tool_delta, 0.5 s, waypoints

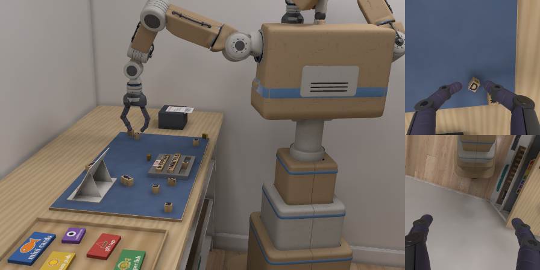R 376 278 1827, 0 100 0, -99 0 -13, 126, tips 0 -74 146, 0 74 147. L -250 569 1602, 1 100 -1, -98 1 21, 34, tips 0 26 146, 0 -25 146. Base. Camera 629, 1 35 94, 100 -2 0

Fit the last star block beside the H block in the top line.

R500500500 L452544504498499502500t500500500i500500500 B500500500
